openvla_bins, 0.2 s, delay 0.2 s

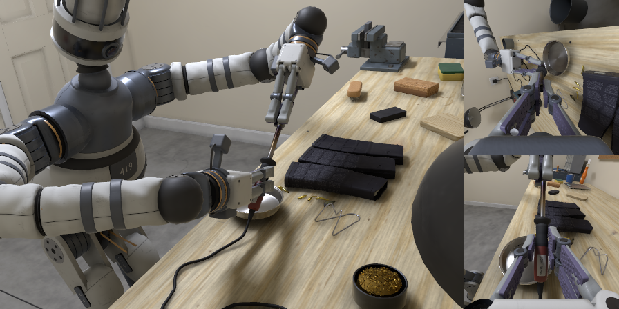R 48 43 866, 53 -8 84, 85 6 -53, 20. L 91 -72 929, -31 88 -36, 38 46 80, 4. Camera 499, -9 -90 -43

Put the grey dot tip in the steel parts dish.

128 128 128 125 136 125 0 128 127 126 153 55 159 0
